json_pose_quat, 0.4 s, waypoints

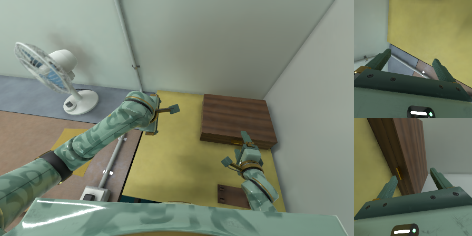R 378 -245 911, 91 -10 -41, 40 -3 91, 87. L 436 100 996, 53 -5 -85, -84 5 -53, 110. Base. Head 3 54. Camera 115 4 1440, 58 3 -81, 5 -100 0
{"right": {"position": [0.378, -0.245, 0.911], "rotation": [0.408, 0.620, 0.564, 0.362], "gripper": 0.087}, "left": {"position": [0.436, 0.100, 0.996], "rotation": [0.183, -0.656, 0.702, -0.209], "gripper": 0.110}, "base": [0.000, 0.000, 0.000], "head": [0.051, 0.949]}

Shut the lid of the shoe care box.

{"right": {"position": [0.380, -0.230, 0.966], "rotation": [0.388, 0.630, 0.575, 0.349], "gripper": 0.110}, "head": [0.053, 0.949]}
